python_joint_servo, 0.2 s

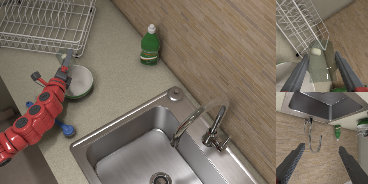R joints -13 15 15 18 90 -31 -57, 647 89 1195, 12 92 -38, -99 15 5, 80. L joints 53 2 7 23 -56 -16 -45, 236 751 1051, -13 98 -16, 41 20 89, 58. Torso joints 861. Camera 679 31 2101, -11 52 -85, 97 25 2
right.servo_j([-0.226, 0.263, 0.259, 0.312, 1.563, -0.537, -0.992])
right.gripper.move(0.080)
left.servo_j([0.921, 0.039, 0.123, 0.397, -0.974, -0.278, -0.788])
left.gripper.move(0.058)
torso.move(0.861)

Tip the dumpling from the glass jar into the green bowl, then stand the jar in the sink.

left.servo_j([0.873, 0.032, 0.159, 0.376, -1.146, -0.261, -0.719])
left.gripper.move(0.048)
